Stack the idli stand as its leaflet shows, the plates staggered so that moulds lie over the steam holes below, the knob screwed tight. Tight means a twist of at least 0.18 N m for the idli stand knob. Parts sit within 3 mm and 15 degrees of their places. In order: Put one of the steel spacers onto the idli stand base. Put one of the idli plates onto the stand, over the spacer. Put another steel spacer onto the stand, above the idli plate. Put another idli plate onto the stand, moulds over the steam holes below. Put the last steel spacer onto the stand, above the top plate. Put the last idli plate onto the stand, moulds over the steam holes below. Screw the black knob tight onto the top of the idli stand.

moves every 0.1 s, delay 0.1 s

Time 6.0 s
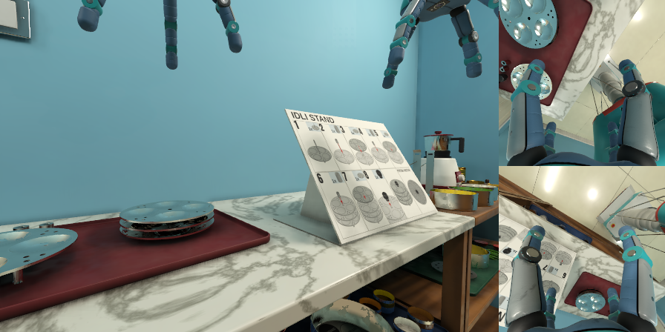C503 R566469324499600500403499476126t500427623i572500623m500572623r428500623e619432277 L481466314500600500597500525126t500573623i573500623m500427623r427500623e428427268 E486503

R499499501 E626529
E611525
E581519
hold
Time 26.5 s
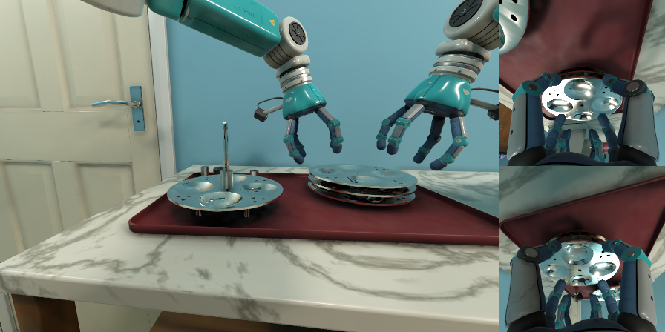C512 R569514349467594510416476452080t500453623i546500623m500546623r454500623e590461271 L532515362533594490458524587080t500547623i547500623m500453623r454500623e459456322 E522511

R501510504 L504509498
R500515503 L504514498
R499514501 L502514498
R499511500 L501510498
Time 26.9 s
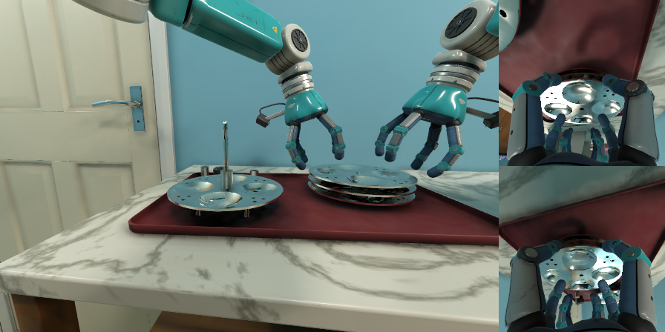C512 R569518350467594510416476452080t500453623i546500623m500546623r454500623e589464272 L533518361533594490458524587080t500547623i547500623m500453623r454500623e460458322 E522511

R498507500 L501506498
R496502501 L503503498
R493499501 L506500497
R492498501 L507498497
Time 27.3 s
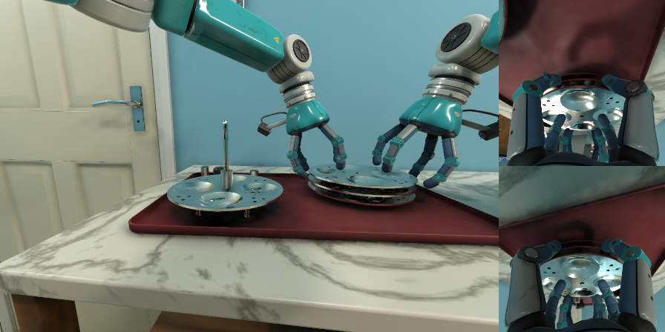C512 R569522351467594510415476452080t500453623i546500623m500546623r454500623e588467273 L534522361533594490458524587080t500547623i547500623m500453623r454500623e461460322 E522511

R493498501 L506498497
R494498501 L506498497
R494498501 L506498497
R494498501 L505498497i499500500
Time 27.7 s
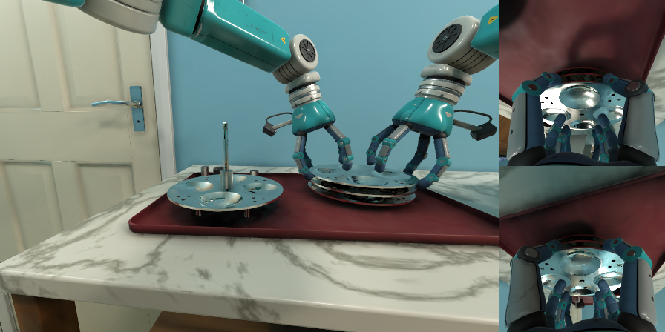C512 R566522352468594510415476452081t500452623i548500623m500546623r454500623e586467274 L537522360533594490457524587082t500548623i548500623m500453623r454500623e463461321 E522511

R495498500i498500500 L503498498t500498500
Rt500502500i498500500 Li497500500
Rt500503500 Lm500502499r502500500
Ri498500500 Lt500493500i491500500m500509499r509500500
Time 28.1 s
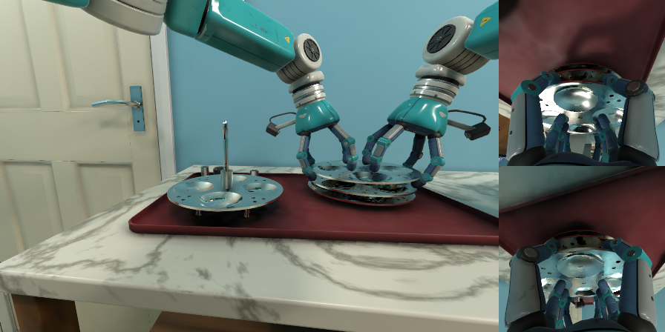C512 R564522352467594510415476452081t500452623i548500623m500546623r454500623e585467274 L538522360533594490457524587081t500548623i549500623m500453623r454500623e465461321 E522511

Ri498500500 Lt500489499i485500499m500515498r515500498
R499497499 L500497499t500493499i491500499m500509499r509500499
R499491498500501500500t500503500 L501492499500501500500t500493499i492500499m500506500r506500499
R498483497500502500500i497500500 L500484500500503500500t500496500i495500500m500502501r503500500
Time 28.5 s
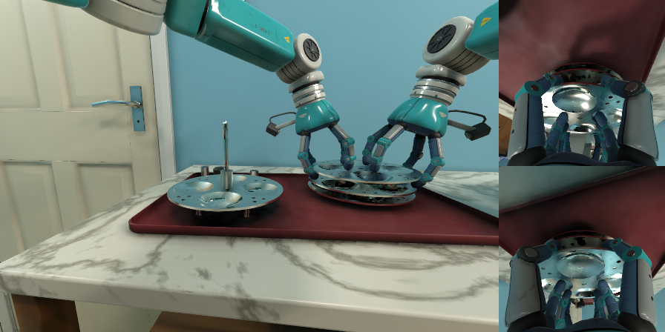C512 R564522352467594510415476452081t500452623i547500623m500546623r453500623e585467274 L538522360533594490458524587070t500544623i544500623m500460622r461500622e464461321 E522511

R494473496500504500500 L498475500500505501500t500497500i497500500m500500501r502500500
R490466494500506500500e504474493 L494468499501506501500t500498500i498500500m500499500r501500500
R483463492500507500500e502468491 L487465497501507501500r500501500
R474465489500508500500t500503499 L479466495500508501500t500498500m500498500r499501500
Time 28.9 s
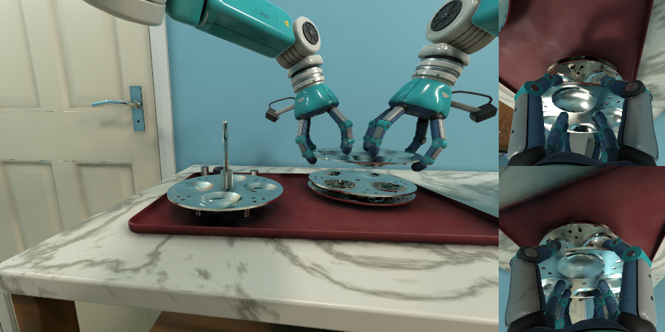C512 R563513351468594512413476457080t500453623i547500623m500546623r453500623e587460272 L537513360533594488463525590070t500544623i544500623m500460623r461500623e465458320 E522511

R467471487500510500500 L472472495500510501500i498501500
R462478485500512499500 L469479495500512500500t500499500i498501500m500498501r499501501
R459483484500511499500t500503500 L466484494500511500500r499501501
R458486484500509500500i497500500 L463486492500510501500
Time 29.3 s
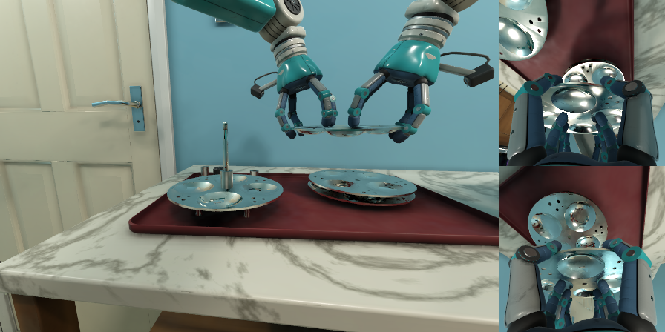C512 R550502346470594517408476470080t500453622i547500623m500546623r453500623e587447268 L526502359530594483476524594072t500544623i545500623m500459623r460500623e455450321 E522511

R458488485500508500500 L462487491500509501500i498501500
R457487485500509500500 L462487491500509500500
R457487485499509500500t500502501 L462487492500509500500
R457488485499508500500 L463487492500508501500e468489495
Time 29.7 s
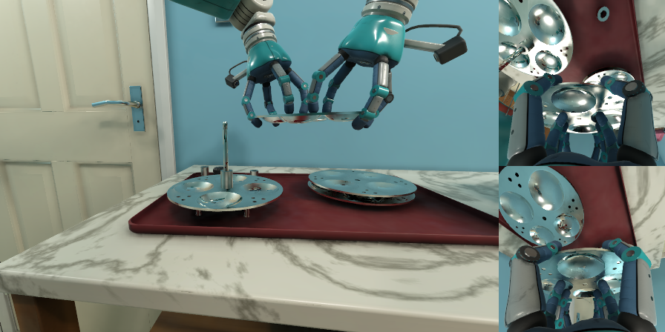C512 R533497340473594521404476483079t500454623i546500623m500546623r453500623e581438265 L511497356528594479489525596073t500544623i546500623m500458623r459500623e439445322 E522511

R458488486500508500500 L463488491501508501500e469489494
R458488486500508500500t500502500 L462488491500509500500e468492494
R458488486500508500500r501500500 L462488491500509500500
R459489486500508500500i498500500 L464489492500509500500
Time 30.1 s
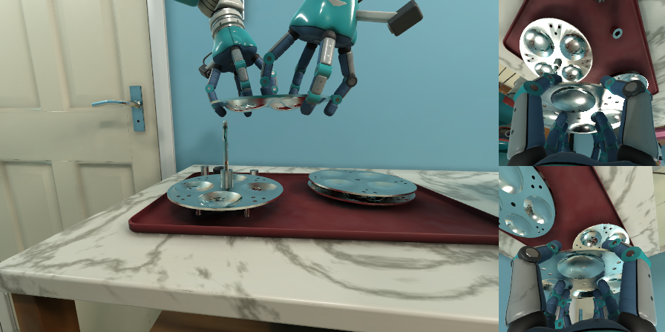C512 R515492334475594524403476495079t500454623i546500623m500546623r453500623e570431264 L495492353525594476501524597073t500544623i546500624m500458623r459500623e426441320 E522511

R465498488500508500500 L470498493500509501500
R472507490500508500500 L478506495500508501500
R484512494500506500500i499500500r502500500 L488511497500506500500
R493511497500504500500 L495511498500504500500
